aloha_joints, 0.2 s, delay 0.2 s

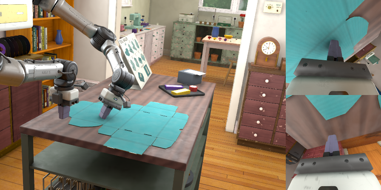R joints 55 32 -92 111 55 -82 0, 389 -94 919, 1 0 -100, 99 -16 1, 0. L joints 55 24 -86 75 91 -70 -1, 476 70 876, -33 -33 -88, -63 -62 47, 0. Torso joints 487. Base. Camera 966 -1057 1371, -26 91 -31, 95 30 8
[0.961, 0.420, -1.506, 1.307, 1.584, -1.214, -0.011, 0.00, 0.961, 0.561, -1.598, 1.929, 0.955, -1.434, 0.006, 0.00, 0.487, 0.000, 0.000, 0.000]

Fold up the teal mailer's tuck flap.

[0.948, 0.414, -1.511, 1.302, 1.581, -1.205, -0.013, 0.00, 0.888, 0.392, -1.702, 2.045, 0.832, -1.534, 0.149, 0.00, 0.488, 0.000, 0.000, 0.000]
